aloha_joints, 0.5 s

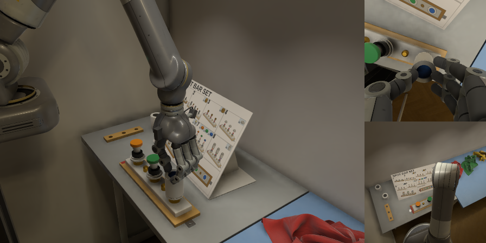R joints 15 34 -24 124 21 32 -1, 415 -258 146, 0 0 -100, 35 -94 0, 25, tips 0 -26 176, 30 23 178, 0 23 177, -30 24 178. Torso joints 868. Camera 76 -922 664, 43 78 -45, 87 -49 -2
[0.253, 0.596, -0.426, 2.156, 0.374, 0.562, -0.010, 0.17, 0.000, -0.026, 0.176, 0.030, 0.023, 0.178, 0.000, 0.023, 0.177, -0.030, 0.024, 0.178, 0.868]

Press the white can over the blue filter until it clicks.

[0.269, 0.622, -0.405, 2.148, 0.397, 0.542, -0.018, 0.18, 0.000, -0.026, 0.175, 0.030, 0.023, 0.178, 0.000, 0.025, 0.178, -0.030, 0.024, 0.178, 0.867]
